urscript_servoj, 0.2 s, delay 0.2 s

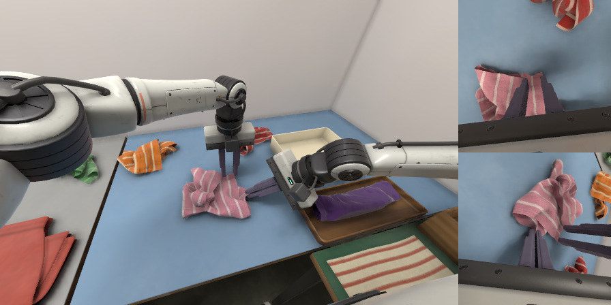R joints 92 74 -106 137 68 -43 -45, 407 -158 26, 40 48 -78, 79 26 56, 2. L joints 103 -17 -115 48 -60 78 55, 497 -115 34, -1 0 -100, -9 -100 0, 27. Torso joints 222. Base. Head -15 42. Camera 151 -22 438, 72 -19 -67, -26 -97 0
servoj([1.6013, 1.2988, -1.8463, 2.3854, 1.1851, -0.7485, -0.7825]) # right
rq_move(251) # right
servoj([1.8035, -0.3032, -2.0046, 0.8452, -1.0556, 1.3659, 0.9553]) # left
rq_move(201) # left
set_torso([0.222])
set_base([0.000, 0.000, 0.0000])
set_head([-0.2632, 0.7322])

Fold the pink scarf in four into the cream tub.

rq_move(255) # right
servoj([1.7866, -0.3015, -2.0168, 0.8620, -1.0713, 1.3348, 0.9608]) # left
set_base([0.000, 0.000, -0.0003])
set_head([-0.2643, 0.7322])
